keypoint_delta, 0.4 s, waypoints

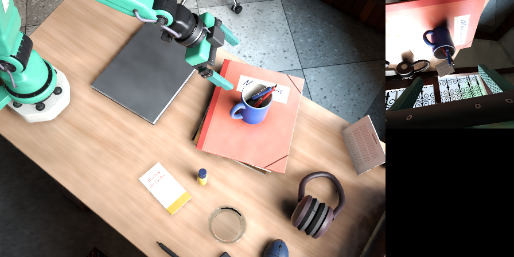R 92 770 532, 67 74 -6, 16 -6 99, 110. Camera 1724, 1 90 43, 100 -1 0

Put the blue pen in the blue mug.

done
